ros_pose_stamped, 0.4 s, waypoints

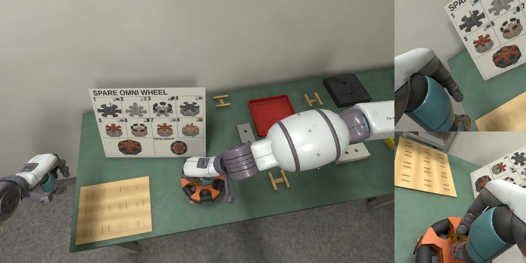R 660 72 889, 2 4 -100, 66 75 4, 5, tips 21 40 153, 24 77 155, 9 55 80. L 781 469 990, 0 0 -100, -97 24 0, 14, tips 21 -34 153, 23 -82 155, 8 -54 93. Base. Camera 397 148 1687, 48 -16 -86, -36 -93 -3
right_pose: {position: {x: 0.6602, y: 0.0723, z: 0.8887}, orientation: {x: 0.354, y: 0.935, z: 0.020, w: 0.003}}
right_gripper: {position: 0.0053}
right_thumb: {thumb_x: 0.0211, thumb_y: 0.0405, thumb_z: 0.1532}
right_index: {index_x: 0.0236, index_y: 0.0772, index_z: 0.1546}
right_middle: {middle_x: 0.0089, middle_y: 0.0552, middle_z: 0.0798}
left_pose: {position: {x: 0.7805, y: 0.4689, z: 0.9899}, orientation: {x: 0.618, y: -0.786, z: 0.003, w: 0.000}}
left_gripper: {position: 0.0136}
left_thumb: {thumb_x: 0.0214, thumb_y: -0.0341, thumb_z: 0.1529}
left_index: {index_x: 0.0229, index_y: -0.0818, index_z: 0.1545}
left_middle: {middle_x: 0.0083, middle_y: -0.0543, middle_z: 0.0929}
base: {forward: 0.0000, left: 0.0000, turn_left: 0.000}

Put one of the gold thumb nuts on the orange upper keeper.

right_pose: {position: {x: 0.6604, y: 0.0723, z: 0.8883}, orientation: {x: 0.354, y: 0.935, z: 0.016, w: 0.005}}
right_gripper: {position: 0.0075}
right_thumb: {thumb_x: 0.0097, thumb_y: 0.0401, thumb_z: 0.1532}
right_index: {index_x: 0.0349, index_y: 0.0778, index_z: 0.1545}
right_middle: {middle_x: 0.0089, middle_y: 0.0551, middle_z: 0.0845}
left_pose: {position: {x: 0.7810, y: 0.4687, z: 0.9895}, orientation: {x: 0.618, y: -0.786, z: 0.003, w: 0.000}}
left_gripper: {position: 0.0138}
left_thumb: {thumb_x: 0.0212, thumb_y: -0.0339, thumb_z: 0.1529}
left_index: {index_x: 0.0226, index_y: -0.0817, index_z: 0.1545}
left_middle: {middle_x: 0.0082, middle_y: -0.0544, middle_z: 0.0931}
base: {forward: 0.0007, left: 0.0006, turn_left: 0.001}
